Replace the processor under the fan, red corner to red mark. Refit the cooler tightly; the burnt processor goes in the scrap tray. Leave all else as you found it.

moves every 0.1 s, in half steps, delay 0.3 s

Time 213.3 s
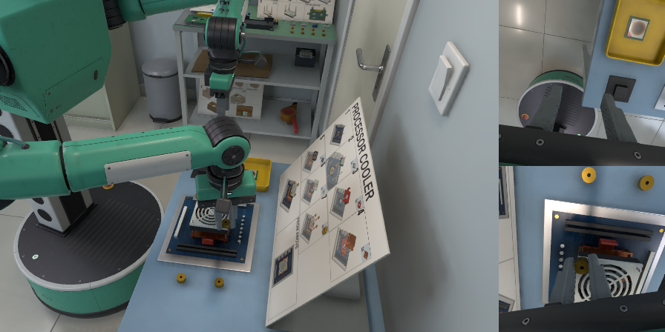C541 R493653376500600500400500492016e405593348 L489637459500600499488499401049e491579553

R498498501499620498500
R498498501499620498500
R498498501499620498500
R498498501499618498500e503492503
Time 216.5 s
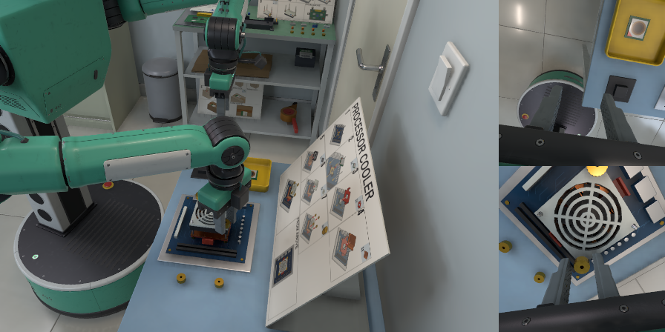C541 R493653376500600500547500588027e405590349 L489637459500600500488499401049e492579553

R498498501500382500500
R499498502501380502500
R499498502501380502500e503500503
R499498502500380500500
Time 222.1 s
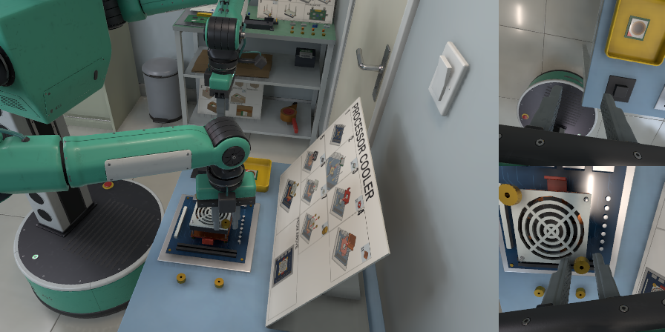C541 R493653376500600500597500523027e405590349 L489637459500600500488499401049e492579553

R498500501500380500500
R499498502500382500500
R498498501500382500500e505502503
R498498501499380502500
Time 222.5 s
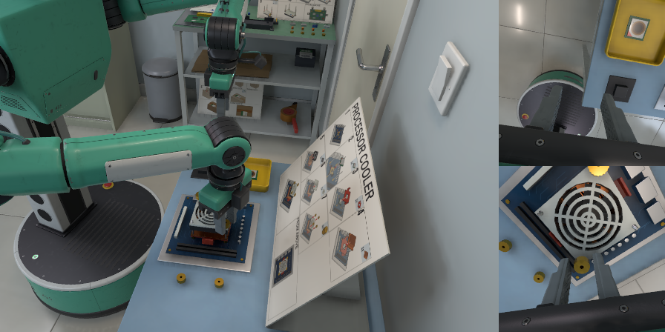C541 R493653376499600500546501589027e405591349 L489637459500600499488499401049e491579553

R498496501499380502500
R499498502501382502500
R499498502500380500500
R498498501500382500500
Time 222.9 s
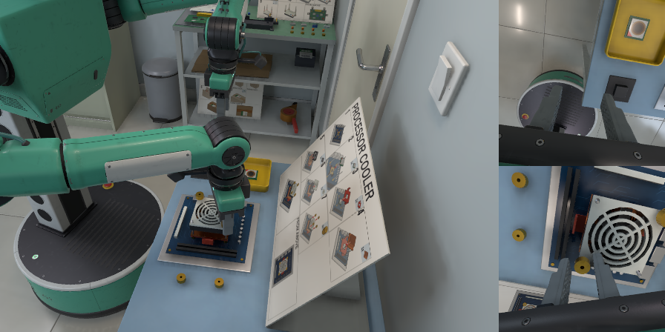C541 R493653376499600499463500593027e405591349 L489637459500600500488499401049e492579553

R498498501501380502500
R498498501501380502500e503500503
R499498502501382502500
R499496502500382500500
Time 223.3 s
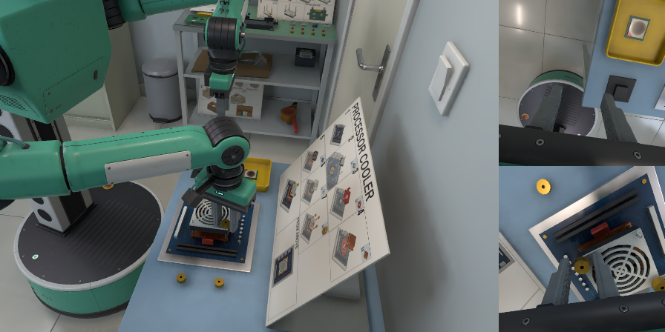C541 R493653376500600500406500533027e405593348 L489637459500600500488499401049e492579553

R499496502500380500500
R498498501499380502500
R498500501499382502500
R499500502501380502500e503500503
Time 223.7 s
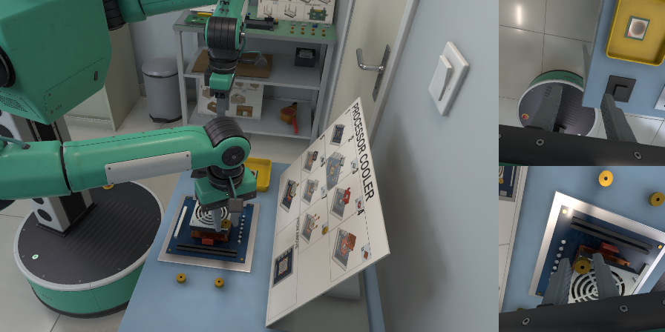C541 R493653376500600500413500450027e405593348 L489637459500600499488499401049e491579553

R498498501500388500500
R498496501500428500500
hold
R499498502500496500500
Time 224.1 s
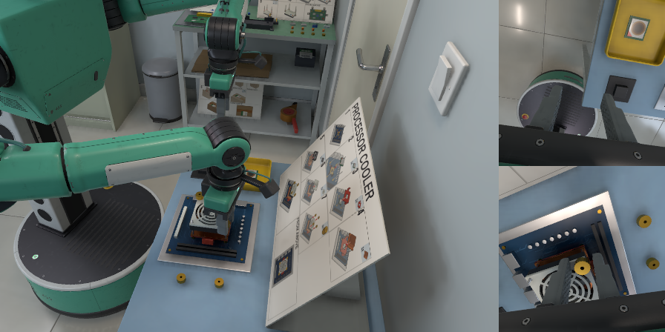C541 R493654376500600500481500402027e405594348 L489637459500600500488499401049e491579553

hold
R498498501500508500481
R498498501500548500500
R498500501499592498500
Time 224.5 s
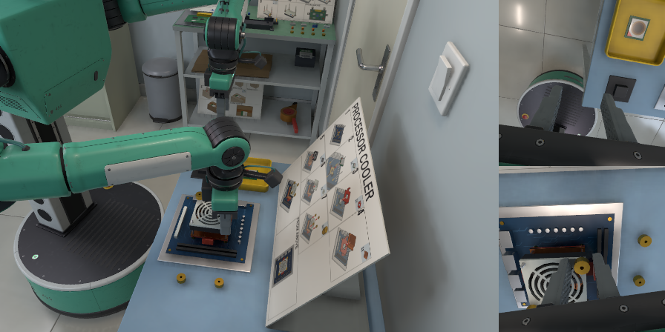C541 R493653376500600500502500400027e405593348 L489637459500600500488499401049e491579553

R499500502499616498500
R499500502499620498500
R499500502500620500500
R499500502499620498500e503496503
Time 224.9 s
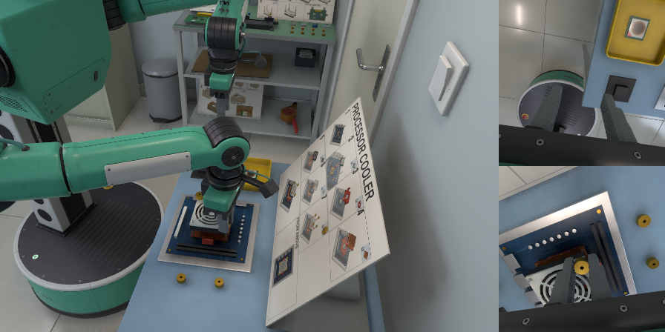C541 R493653376500600500460500408017e405593348 L489637459500600499488499401049e491579553

R499500502499620498500
R499500502501620498500
R499500502501620498500
R499500502499620498500
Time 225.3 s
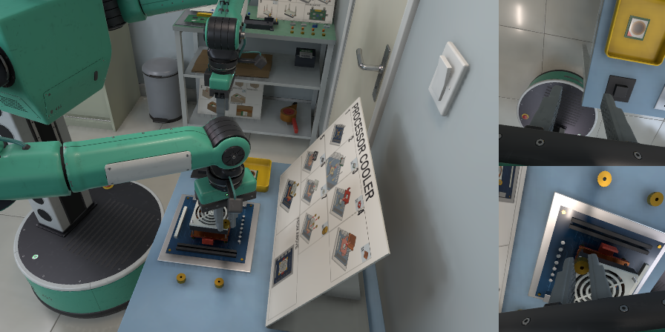C541 R493653376500600499404500471016e405593349 L489637459500600500488499401049e491579553

R501500502499620498500e503494503
R501500502499618496500
R501500502499620496500
R501500502499616496500
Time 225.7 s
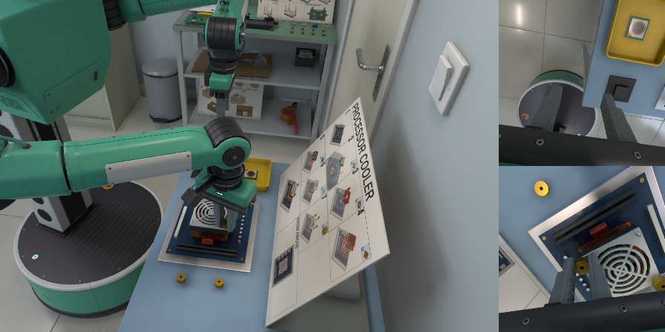C541 R493653376499600500416499554016e405593349 L489637459500600500488499401049e491579553

R501500502499594498500
R500500500499570498500
R500500500499556498500
R500500500499554498500
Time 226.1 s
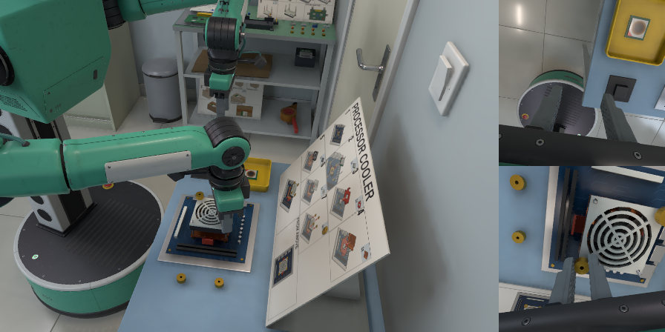C541 R493653376499600500484500599016e405592349 L489637459500600500488500401049e492579552

R500498500499554498500
R500498500499554498500e503492503
R500498500499554498500
R500498500499554498500
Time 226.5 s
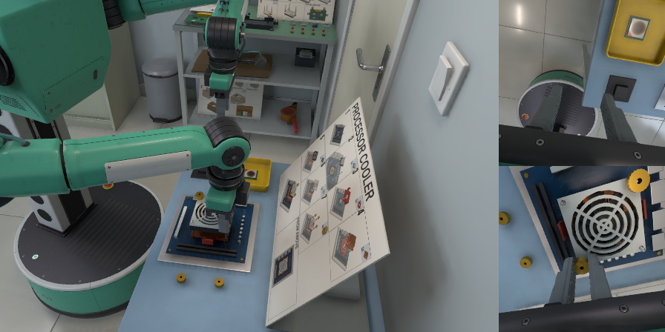C541 R493653376499600500526500597016e405592349 L489637459500600499488499401049e492579553

R500498500499554498500
R500498500499554498500
R500498500499554498500
R500498500499554498500
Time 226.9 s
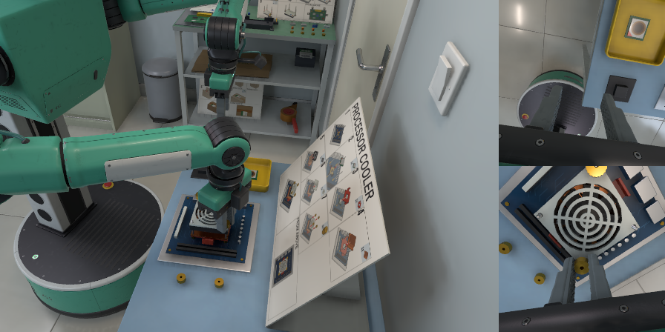C541 R493654376499600500561500579016e405590349 L489637459500600499488499401049e492579553

R500498500499554498500
R500498500499554498500
R500498500499556498500
R500498500499554498500
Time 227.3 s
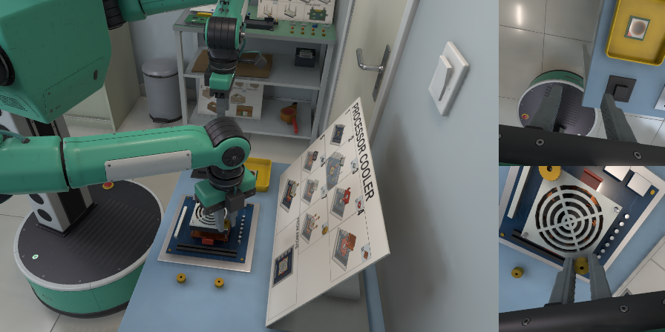C541 R493654376499600500586501550016e405590349 L489637459500600499488499401049e492579553

R500498500499554498500
R500498500499554498500
R500498500499556498500
R500498500499556498500
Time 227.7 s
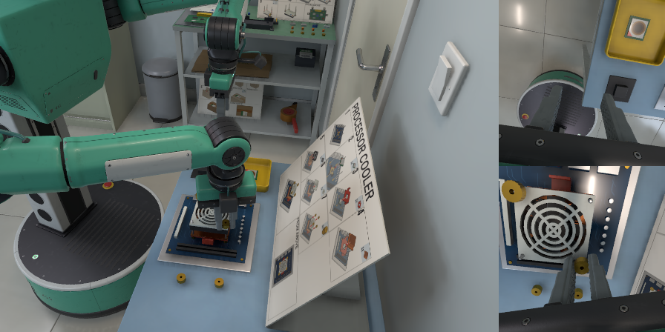C541 R493654376499600500599501513016e405590349 L489637459500600499488499401049e492579553

R500498500499554498500
R500498500498552499500e506494505
R500498500498540499500
R500498500499526498500
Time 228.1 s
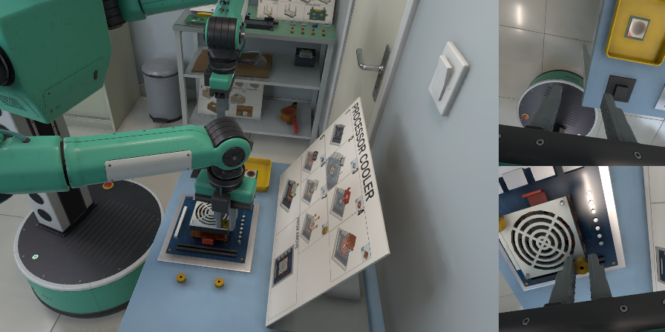C541 R493654376499600500596501474016e406590349 L489637459500600499488499401049e492579553

R500498500499520498500
R500498500499520498500
R500498500499520498500
R500498500499518498500
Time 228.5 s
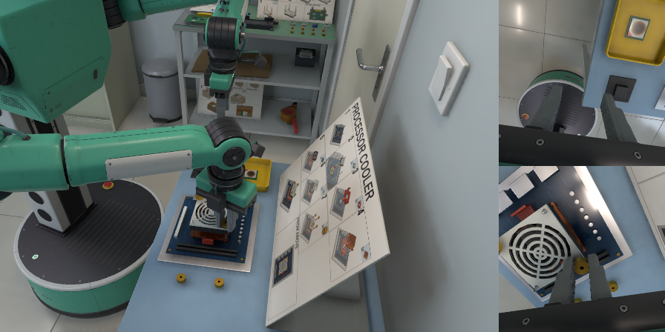C541 R493654376499600500587501450016e406589349 L489637459500600500488499401049e492579552

R500498500499518498500
R498498501500498500500
hold
hold
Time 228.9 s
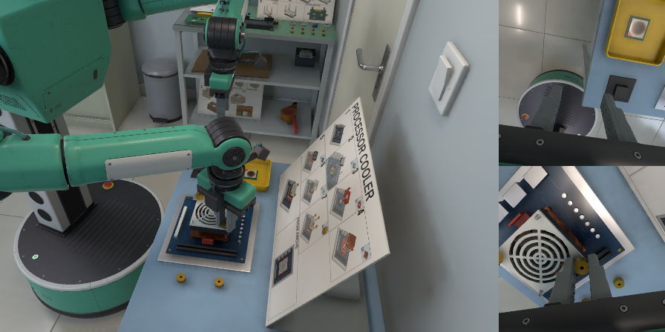C541 R493654376499600500580501440016e406589349 L489637459500600499488499401049e492579553

hold
hold
R498498501500500500511
hold
R499498502
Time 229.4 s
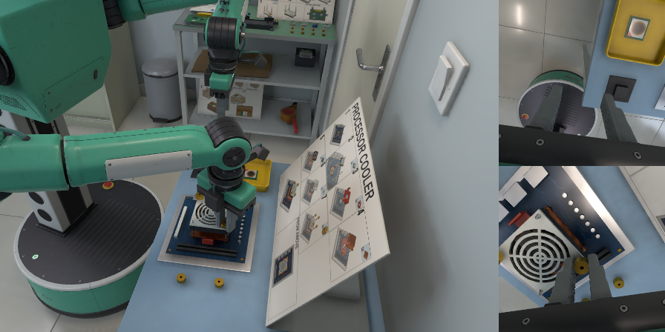C541 R493654376499600500581501441016e406589349 L489637459500600499488499401049e492579553

hold
R499496502500496500500
R499490502500474500500
R499482502500444500500
R499474502500414500500
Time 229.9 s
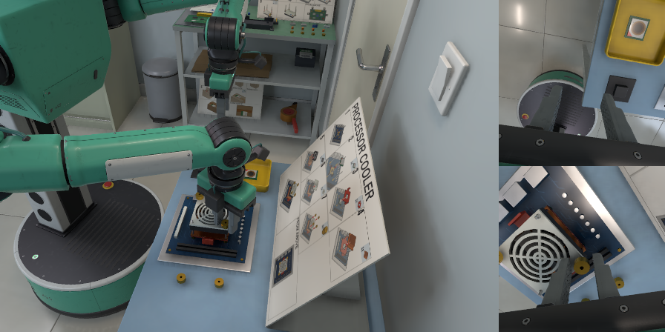C541 R493654376499600501581501441027e406589349 L489637459500600500488499401049e492579553

R496472501500398500500
R495472504500388500500
R493474506500386500500
R491480511500384500500
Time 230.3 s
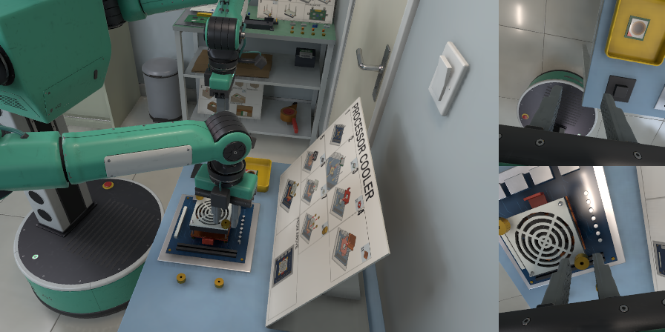C541 R493650376499600500599501483027e406589349 L489637459500600500488499401049e492579553

R488486516500386500500e500496500
R485492519501386502500e500498500
R482494522501386502500e498500499
R480498525500386500500
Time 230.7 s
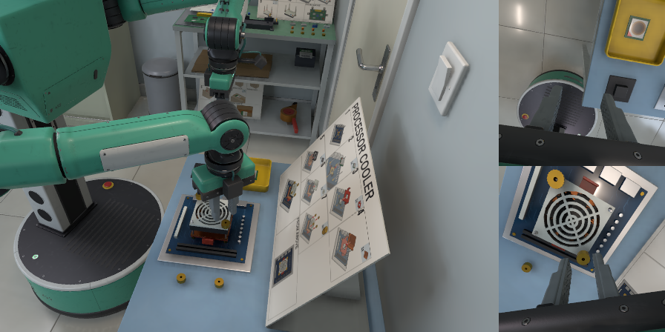C541 R492646378499600500580500560027e405588349 L489637459500600499488499401049e492579553

R481498527500386500500
R479498527501386502500
R479500527501386502500
R480498525500386500500
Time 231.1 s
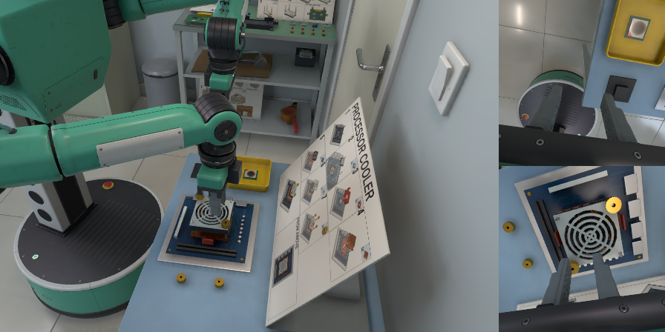C541 R489645382500600500510500600027e403587348 L489637459500600500488499401049e492579553

R480498525500386500500
R480498525501386502500e500500500
R481498527501386502500
R481498527501388502500
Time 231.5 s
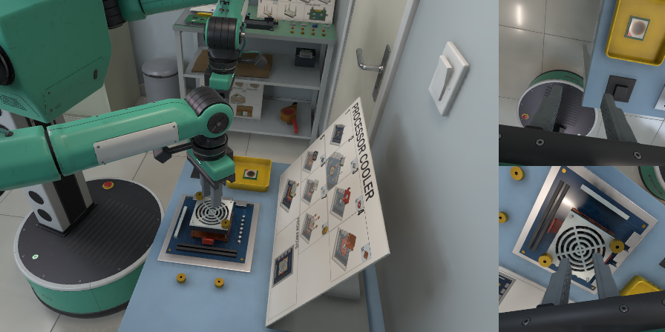C541 R485645387500600500434500575027e402589347 L489637459500600499488499401049e492579553

R478500525500386500500
R482502522500386500500
R485506519501386502500
R489514514499386502500e505506503
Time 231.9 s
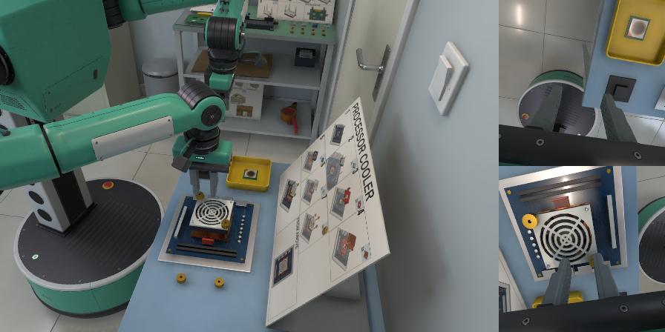C541 R481645393500600500400500503027e401589346 L489637459500600499488499401049e492579553

R493518511500386500500
R494522508500386500500
R497526503498388501500
R498524501498400501500
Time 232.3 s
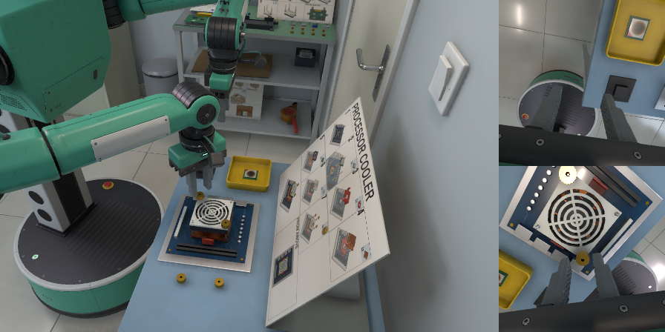C541 R478647396500600500430500429027e401591346 L489637459500600500488499401049e492579552

R498520501501420502500
R499510502500450500500
R499504502
hold
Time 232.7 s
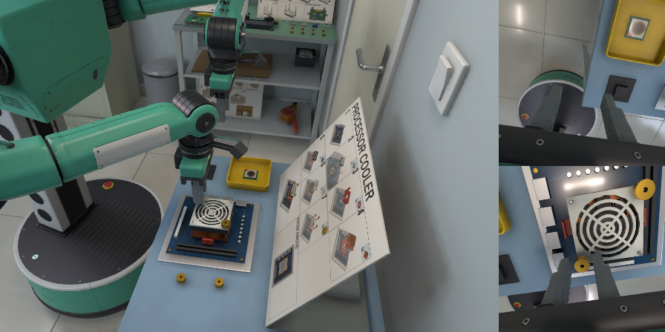C541 R478652396500600500497500400027e401594345 L489637459500600500488499401049e492579552

hold
hold
R498498501500548500481e506492505
R498498501500596500500
R498498501500618500500
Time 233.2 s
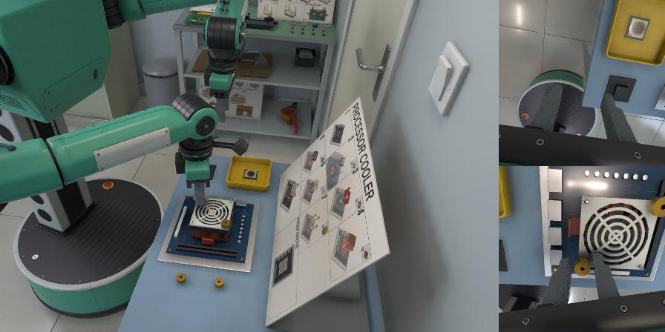C541 R478654396501600500512500401027e401595345 L489637459500600500488499401049e492579553

R498498501500618500500
R498498501499620498500
R499498502499620498500
R499496502501620498500
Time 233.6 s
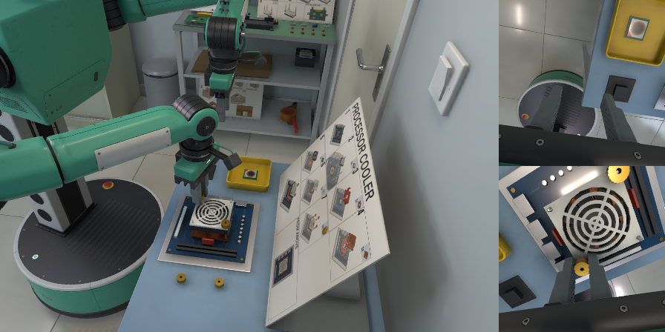C541 R478654396500600500450500413017e401594346 L489637459500600499488499401049e491580553

R499496502501622498500e502496501
R499496502499620498500
R501498502499618498500
R501498502499618498500
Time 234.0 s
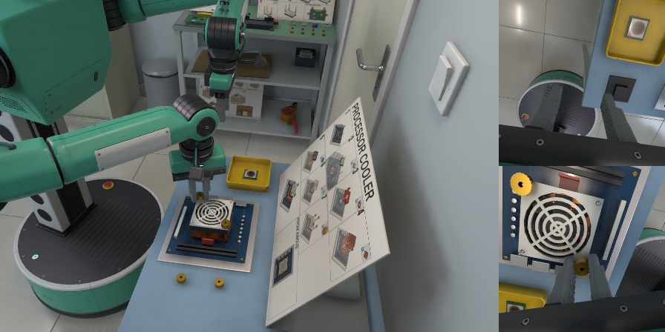C541 R478654396500600500402500482016e401595346 L489637459500600500488499401049e491580553

R501496502499620498500
R501498502499622496500e500494500
R501498502499616496500
R500496500499594498500
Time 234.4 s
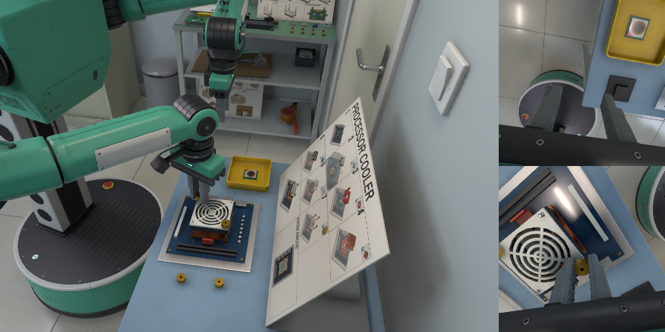C541 R477654396499600500422499563016e401594346 L489637459500600500488500401049e492579552

R500496500499570498500
R500496500499558498500
R500496500499556498500
R500496500499556498500
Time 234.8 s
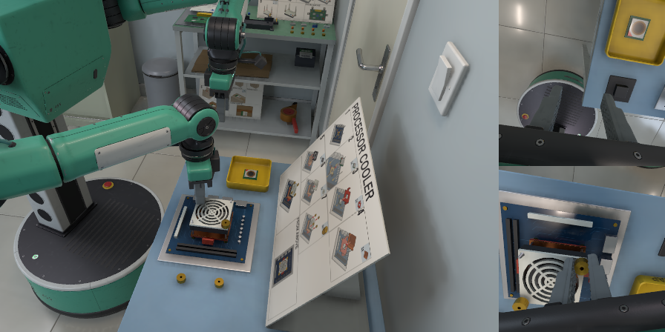C541 R478654396499600500485500599016e401593346 L489637459500600500488500401049e492579553

R500496500499554498500
R500496500499554498500e506492505
R500496500499554498500
R500496500500542500500
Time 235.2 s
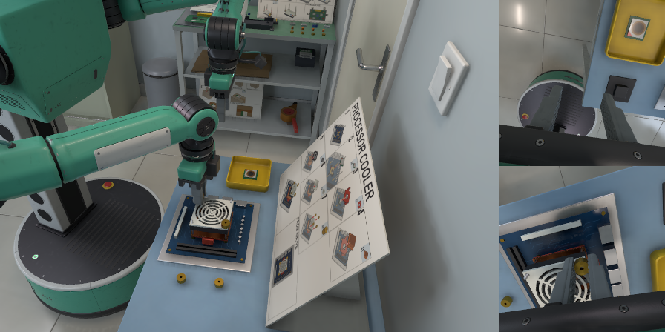C541 R478654396500600500525500597016e401594345 L489637459500600500488499401049e492579553

R500496500500526500500
R500496500498520499500
R500496500498520499500
R500496500500518500500
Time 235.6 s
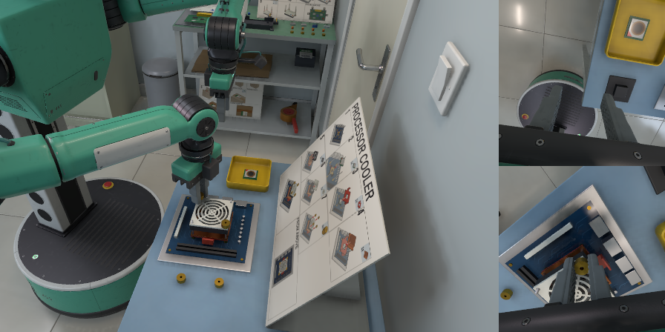C541 R478654396499600501555500584016e401593346 L489637459500600499488499401049e491579553

R500496500500518500500
R500496500499520498500
R500496500499520498500
R500496500499518498500
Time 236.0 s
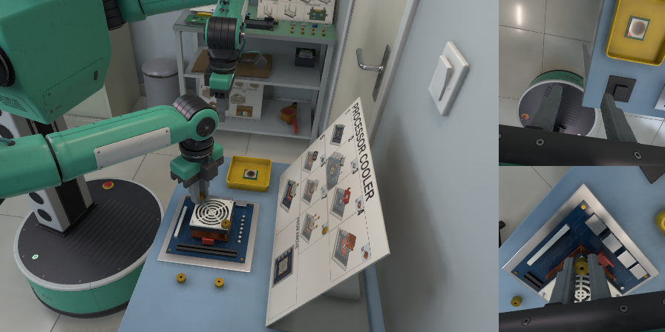C541 R478654396499600500565500576016e401593346 L489637459500600499488499401049e491579553

R500496500500518500500
R500496500500520500500
R500496500498520501500
R500496500498518499500
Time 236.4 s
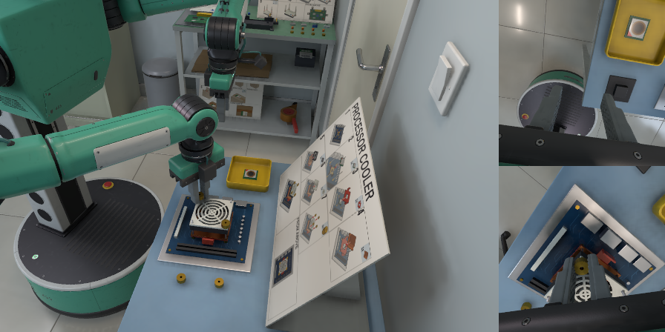C541 R478654396500600500575500567016e401593345 L489637459500600499488499401049e491579553

R498498501500496500500
hold
hold
hold
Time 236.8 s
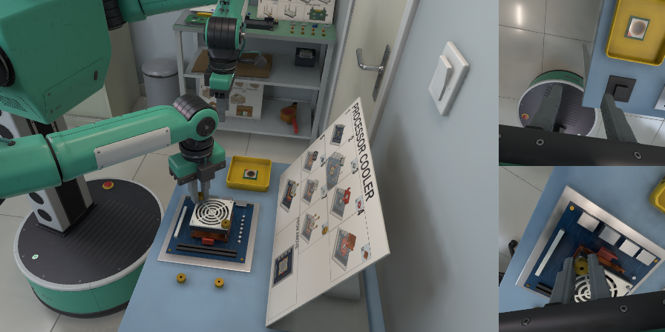C541 R478654396500600500582500557016e401593346 L489637459500600499488499401049e491579553

hold
R498498501500498500511
hold
hold
R499498502
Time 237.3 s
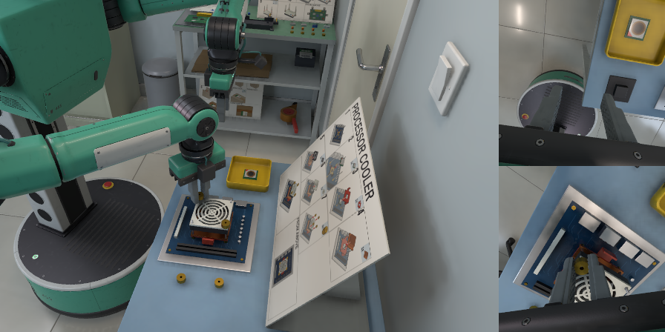C541 R478654396500600500579500561016e401593346 L489637459500600499488499401049e491579553

R499496502500498500500
R499484502500488500500
R498472499500476500500
R497468490500466500500
R494472475500456500500
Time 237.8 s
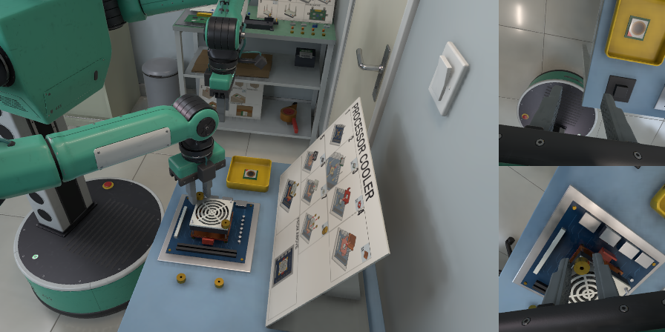C541 R478653396499600501578500562027e401593346 L489637459500600499488499401049e491579553

R491484448500440500500
R487494422500428500500
R484500407500418500500
R485498402500412500500
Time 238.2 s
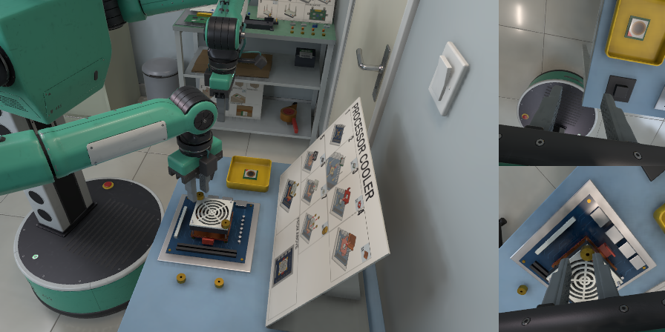C541 R477648393500600500558500582027e399591345 L489637459500600499488499401049e491579553

R485498400500408500500e456500480
R485502402498406501500
R486518410498400501500
R489538428500398500500
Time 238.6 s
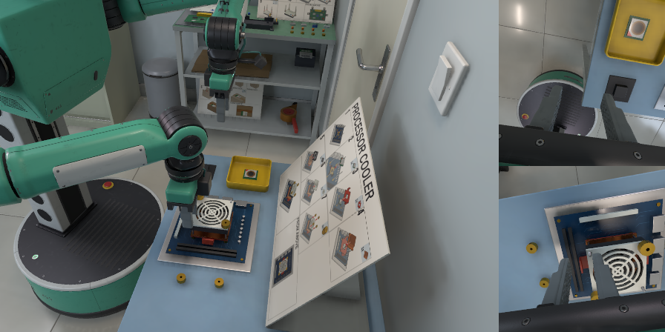C541 R475648373500600501502499600027e390593339 L489637459500600500488499401049e491579553

R492560452500402500500
R494568475498414501500
R498558492498436501500
R500536500499462498500
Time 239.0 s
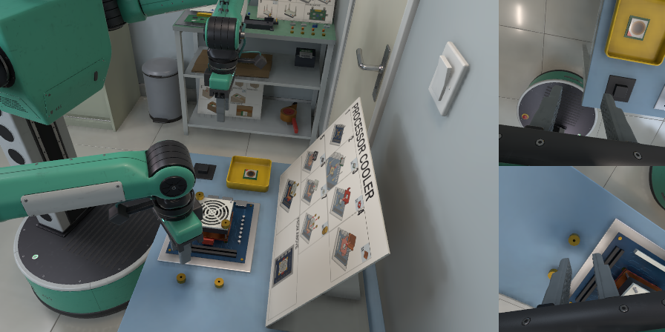C541 R472654356500600501436499577027e383595336 L489637459500600499488499401049e491580553

R499514504499482498500
R499502502
hold
hold
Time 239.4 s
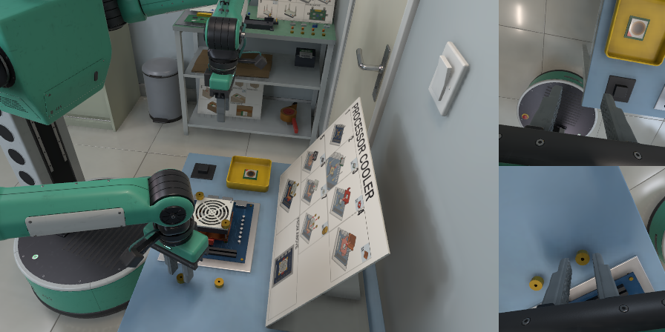C541 R472665353500600500411500546027e382600336 L489637459500600500488500401049e491580553

R499506502
R499514502
R498520501
R498520501
hold
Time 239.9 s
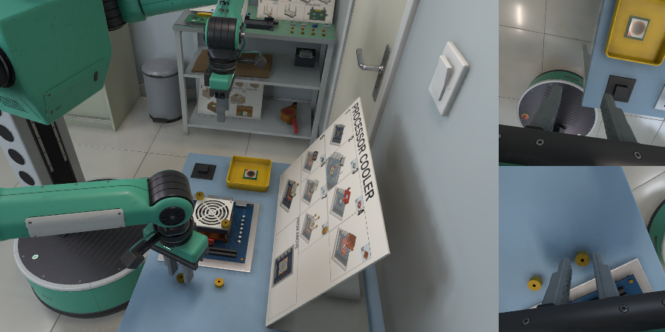C541 R472665354500600500411500545027e381600336 L489637459500600500488500401049e491580553

R499502502
hold
hold
R499498502500500500483
